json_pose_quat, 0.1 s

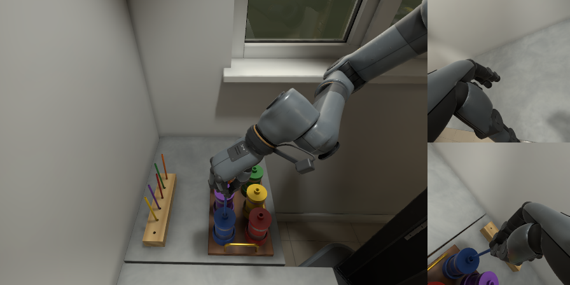R 490 -319 259, -1 -7 -100, 97 -26 1, 0, tips 17 43 123, 24 50 125, 6 54 125, -13 40 63. L 430 85 303, 0 0 -100, -100 0 0, 96, tips 17 13 122, 29 -106 123, 6 -107 125, -18 -107 121. Base. Camera 661 -81 686, -35 -64 -69, -87 49 -1
{"right": {"position": [0.490, -0.319, 0.259], "rotation": [0.024, 0.793, 0.608, -0.026], "gripper": 0.000, "thumb": [0.017, 0.043, 0.123], "index": [0.024, 0.050, 0.125], "middle": [0.006, 0.054, 0.125], "ring": [-0.013, 0.040, 0.063]}, "left": {"position": [0.430, 0.085, 0.303], "rotation": [0.000, 0.707, -0.707, 0.000], "gripper": 0.096, "thumb": [0.017, 0.013, 0.122], "index": [0.029, -0.106, 0.123], "middle": [0.006, -0.107, 0.125], "ring": [-0.018, -0.107, 0.121]}, "base": [0.000, 0.000, 0.000]}

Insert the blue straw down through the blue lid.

{"right": {"position": [0.490, -0.319, 0.250], "thumb": [0.018, 0.044, 0.123], "index": [0.024, 0.049, 0.124], "middle": [0.006, 0.052, 0.124]}}
